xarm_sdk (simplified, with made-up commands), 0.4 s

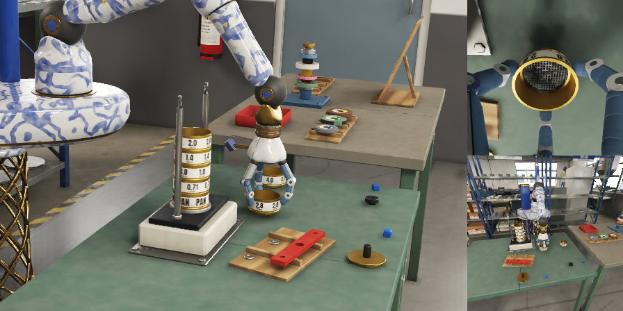R 484 -316 784, -1 0 -100, 92 40 -1, 73, tips 0 -43 147, 37 22 147, -40 24 147. Base. Camera -175 -1935 1384, 32 90 -28, 95 -32 4
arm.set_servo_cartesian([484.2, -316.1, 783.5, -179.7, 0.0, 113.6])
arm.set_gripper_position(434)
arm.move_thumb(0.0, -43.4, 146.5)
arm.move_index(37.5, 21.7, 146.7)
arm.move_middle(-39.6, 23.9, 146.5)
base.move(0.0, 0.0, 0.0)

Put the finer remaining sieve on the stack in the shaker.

arm.set_servo_cartesian([464.2, -337.1, 861.2, -179.7, 0.0, 113.1])
arm.set_gripper_position(346)
arm.move_thumb(0.0, -28.7, 143.7)
arm.move_index(21.5, 11.7, 142.7)
arm.move_middle(-21.9, 11.7, 142.5)
base.move(-0.1, 0.0, 0.0)
